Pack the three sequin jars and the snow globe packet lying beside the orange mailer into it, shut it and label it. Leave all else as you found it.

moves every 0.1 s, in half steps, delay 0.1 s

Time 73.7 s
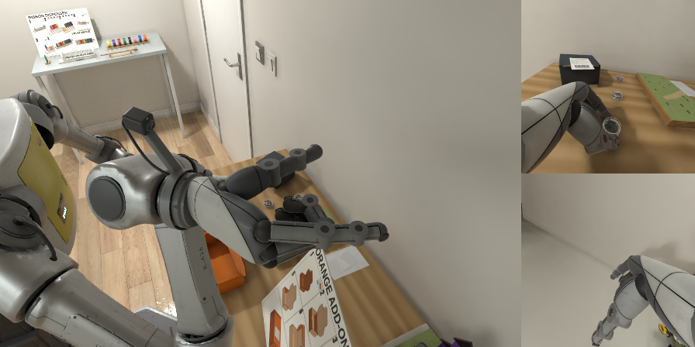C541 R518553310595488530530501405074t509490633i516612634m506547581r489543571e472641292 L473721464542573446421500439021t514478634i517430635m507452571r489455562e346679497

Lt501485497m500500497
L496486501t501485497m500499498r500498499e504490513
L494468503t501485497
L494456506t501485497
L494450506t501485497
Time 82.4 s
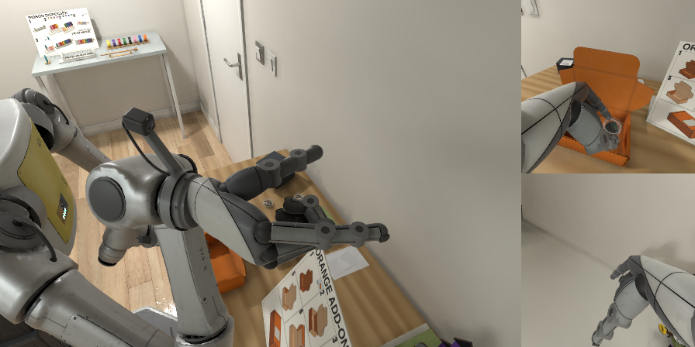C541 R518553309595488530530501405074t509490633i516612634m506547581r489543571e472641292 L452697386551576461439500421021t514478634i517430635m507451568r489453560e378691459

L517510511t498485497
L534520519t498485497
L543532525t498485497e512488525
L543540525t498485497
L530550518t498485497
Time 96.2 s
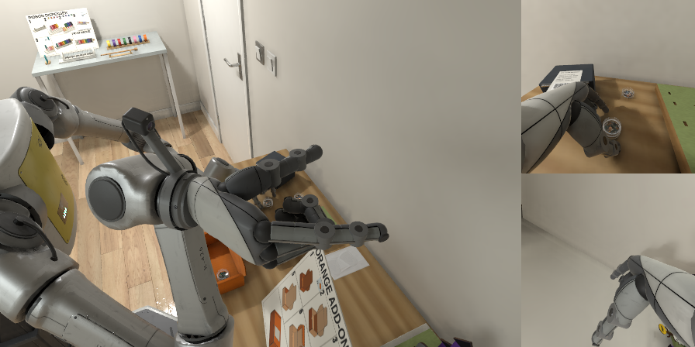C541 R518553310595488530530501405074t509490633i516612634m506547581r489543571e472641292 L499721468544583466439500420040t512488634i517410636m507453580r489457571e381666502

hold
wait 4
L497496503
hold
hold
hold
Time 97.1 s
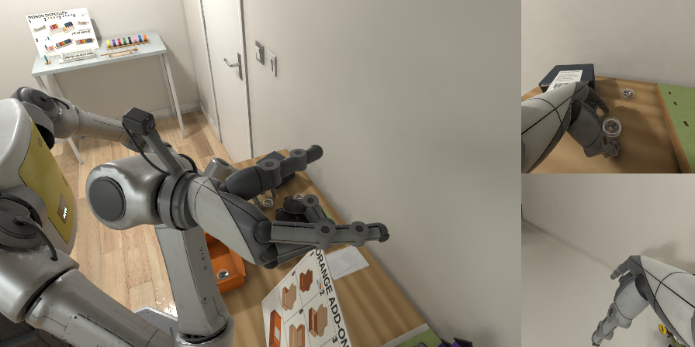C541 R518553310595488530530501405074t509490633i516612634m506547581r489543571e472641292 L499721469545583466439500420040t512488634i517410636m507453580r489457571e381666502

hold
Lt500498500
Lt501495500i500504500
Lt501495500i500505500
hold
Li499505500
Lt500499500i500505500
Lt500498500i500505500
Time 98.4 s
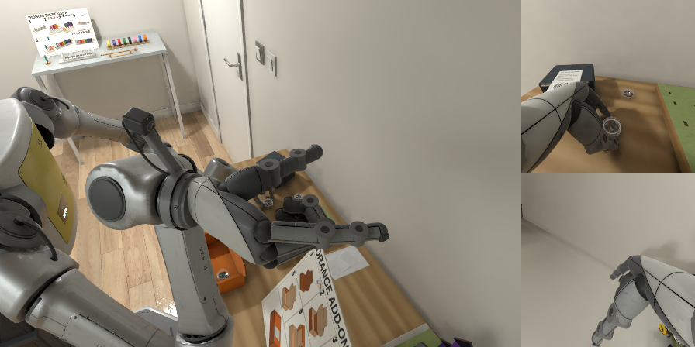C541 R518553310595488530530501405074t509490633i516612634m506547581r489543571e472641292 L499721468545583466439500420023t514479634i516425636m507453580r489457571e381666502

Lt501496500i500506500
Li500504499
Lt500491498i501509497m500500498r500500498
Lt501486497i502514496m500500496r500500497
Lt501485497r500500497
Lt501484497i502514496m500500497r500500497
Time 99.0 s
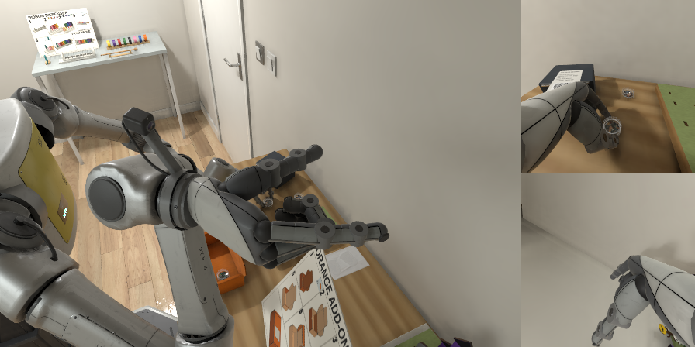C541 R518553310595488530530501405074t509490633i516612634m506547581r489543571e472641292 L499721469545583466439500420020t514477634i516428635m507453578r489457569e381666502

Lt501485497m500500497r500500497
Lt501485497m500500497r500500497
Lt501485497m500500497r500499497
Lt501485497m500500497r500499497
Lt501485497m500500497r500499497
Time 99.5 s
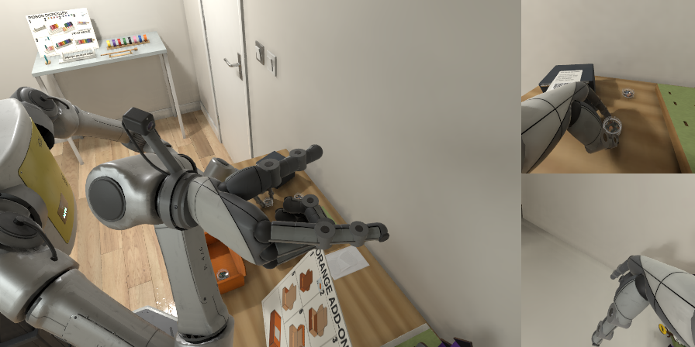C541 R518553310595488530530501405074t509490633i516612634m506547581r489543571e472641292 L499721468545583466439500420019t514476634i517429635m507453573r489456564e381666502

Lt501485497m500500497r500499497
Lt501485497m500499497
Lt501485497r500499499
Lt501485497r500499499
L497486500t501485497m500499499
L496468501t501485497
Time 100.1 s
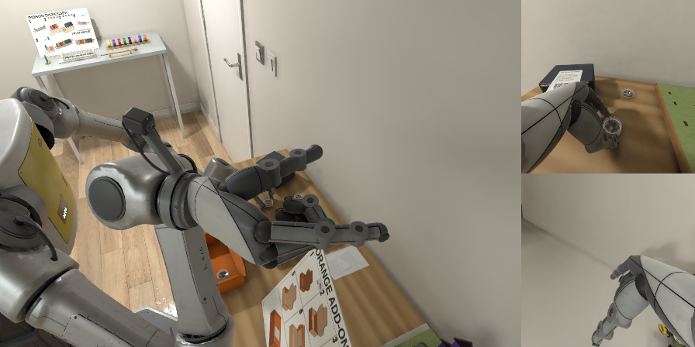C541 R518553310595488530530501405074t509490633i516612634m506547581r489543571e472641292 L499721468545583466439500420020t514476634i516429635m507452568r489454561e381666502

L494454503t501485497
L493448504t501485497
L493452504t501485497e506474520
L496464501t501485497
L497478503t501485497
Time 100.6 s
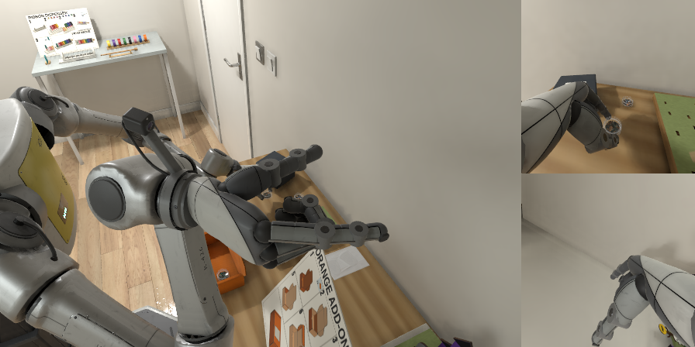C541 R518553310595488530530501405074t509490633i516612634m506547581r489543571e472641292 L498710469545583466440500420020t514476634i516429635m507451567r489454560e381661506

Lt501485497
Lt501485497
Lt501485497
Lt501485497
Lt501485497
Lt501485497
Lt501485497
Lt501485497
Lt501485497
Lt501485497
Lt501485497
Lt501485497
L497498500t501485497
Lt501485497
Lt501485497
Lt501485497
Lt501485497
Lt501485497
L486498495t501485497
L461496482500502500500t501485497
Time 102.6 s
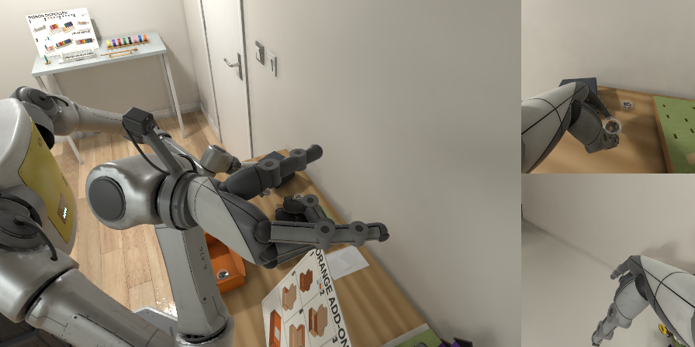C541 R518553310595488530530501405074t509490633i516612634m506547581r489543571e472641292 L498708469545583466439500420020t514476634i516429635m507451567r489454560e381660507

L436494472500504500500t501485497e463506512
L416492463500506500500t501485497e451506517
L404494458500506500500t501485497e442510514
L400494457500506500500t501485497e441512510
L400494454499506501500t501485497e442512508
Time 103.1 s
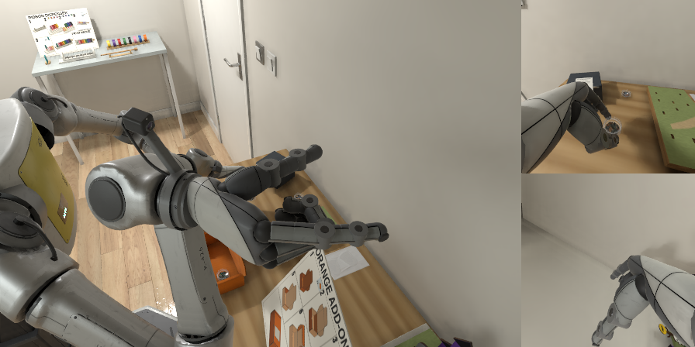C541 R518553310595488530530501405074t509490633i516612634m506547581r489543571e472641291 L481706461544583465437501423020t514476634i516429635m507451567r489454560e370662510

L401494452499506501500t500485497e445512505
L406494448500506500500t500485497e449514498
L410492441500506500500t500485497e457520490
L417490431t500484497e471530478
L426488421t500484497e488542463
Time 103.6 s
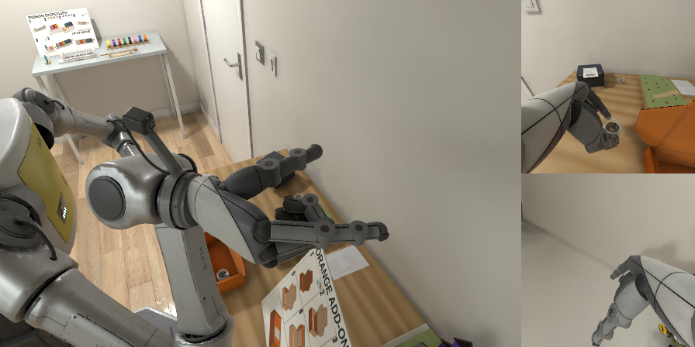C541 R518553310595488530530501405074t509490633i516612634m506547581r489543571e472641292 L455704447542583463433501426020t514476634i516429635m507451567r489454560e355667510

L442486411t500485497e506550448
L460484400500498503500t500485497e527560426
L478482396500496503500t500485497e546564409
L494482394501494501500t500485497e560560397
L506482395501494501500t500485497e569552388
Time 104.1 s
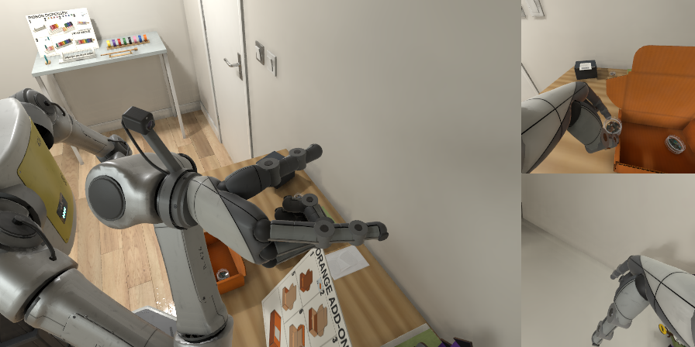C541 R518553310595488530530501405074t509490633i516612634m506547581r489543571e472641292 L442700423542583464434500425020t514476634i516429635m507451567r489454560e358681493

L516482399501492501500t500485497e570540390
L521484415500494500500t500485497e560526403
L517488436499496501500t500485497e544514428
L509492462499496501500t500485497i502513497
L503494486t500485497
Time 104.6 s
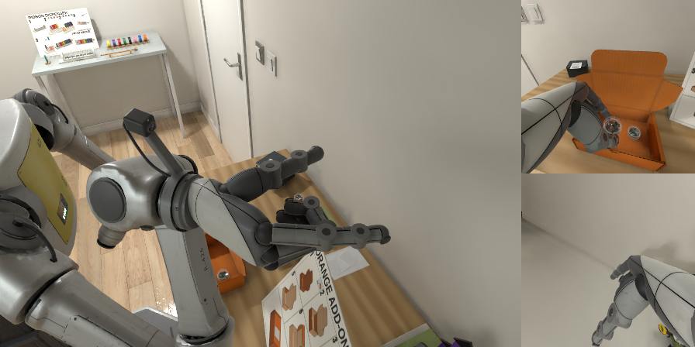C541 R518553309595488530530502405074t509490633i516612634m506547581r489543571e473641292 L447697399543584467439500421020t514476634i516429635m507451567r489454560e374691467

Lt500485497
Lt500485496i502514496
Lt500485496
Lt500486497
Lt500486497
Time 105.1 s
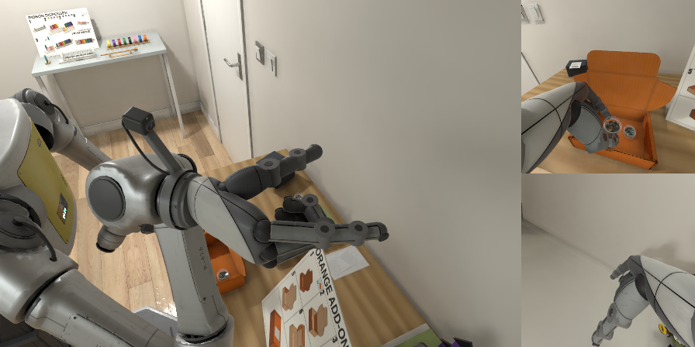C541 R518553310595488530530501405074t509490633i516612634m506547581r489543571e472641292 L447696397543584467440500420019t514475634i517428636m507451567r489454560e375691464

Lt500486497
Lt500485497
Lt500485497
Lt500485497
Lt500485497
Lt500485497
Lt500485497
Lt500485497
Lt500485497
Lt500485497
Lt500485497
Lt500485497
Lt500485497
Lt500485497
Lt500485497
Lt500485497
Lt500485497
Lt500485497
Lt500485497
Lt500485497
Lt500485497
Lt500485497
Lt500485497
Lt500485497
Lt500485497
Lt500485497
Lt500485497
Lt500485497
Lt500485497
L510506507t500485497
L530516515t500485497
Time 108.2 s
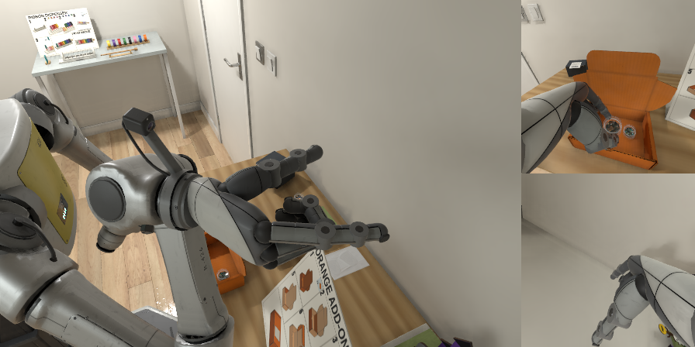C541 R518553309595488530530501405074t509490633i516612634m506547581r489543571e472641292 L447696397543584467440500420020t514476634i517429635m507451567r489454560e375691464

L543528522t500485497e510488524
L547536526t500485497e510486529
L536546521t500485497e500492523
L520554514t500485497e490498516
L506558506t500485497e485502510
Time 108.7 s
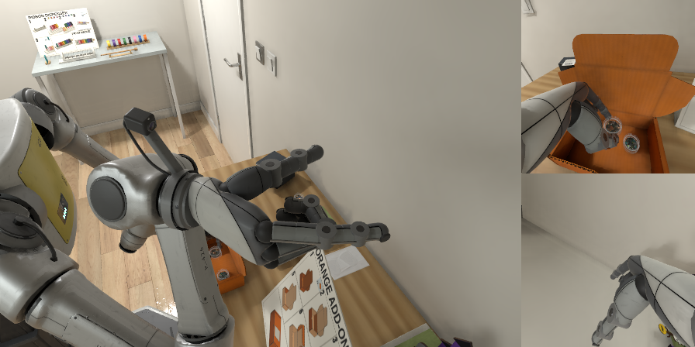C541 R518553310595488530530501405074t509490633i516612634m506547581r489543571e472641292 L458707402543584467440500420020t514476634i517429635m507451567r489454560e376689469

L499556501t500485497
L496548501t500485497
L496536501t500485497
L499520501500502500500t500485497
Lt500485497
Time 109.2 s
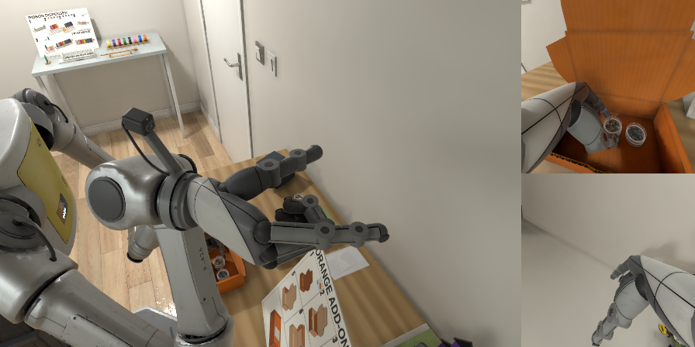C541 R518553309595488530530501405074t509490633i516612634m506547581r489543571e472641292 L459720403543584467440500420020t514476634i517429635m507451567r489454560e372690470

L496500501t500485497
Lt500485497
Lt500485497
Lt500485497
L499498501t500485497
Lt500485497
Lt500485497
Lt500485497
Lt500485497
Lt500485497
Lt500485497
Lt500485497
Lt500485497
Lt500485497
Lt500485497
Lt500485497
Lt500485497
Lt500485497
Lt500485497
Lt500485497
Lt500485497
Lt500485497
Lt501485497
Lt501485497
Lt501485497
Lt501485497
Lt501485497
Lt501488497i501511497
Lt500495499i500504499
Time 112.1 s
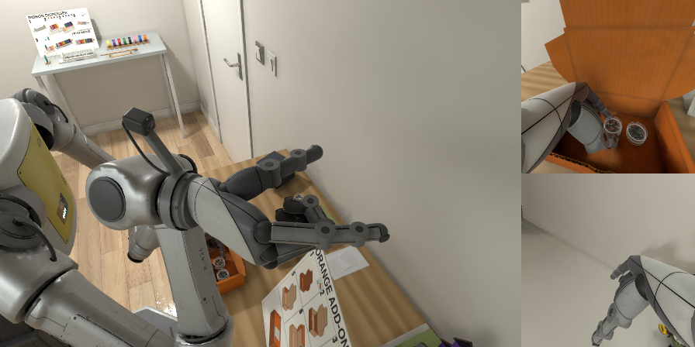C541 R518553309595488530530501405074t509490633i516612634m506547581r489543571e472641292 L459720403543584467439500421020t514476634i517429635m507451567r489454560e372690470

Lt500501500i500499500
hold
Lt500501500i501500500
Li501500500
Lt499502500i500498500
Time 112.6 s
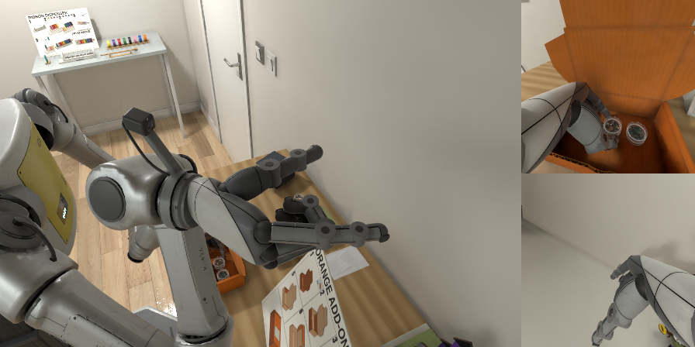C541 R518553309595488530530501405074t509490633i516612634m506547581r489543571e472641292 L459720403543584467439500421023t514478634i517426636m507451567r489454560e372690470

Lt499506500i500492500m500501503r500501503
Lt499507500i499490500m500501506r500501506
Lt499504500m500501506r500501506
Lt500501500i499497500m500500507r500501506
Lt501498500m500500506r500501505
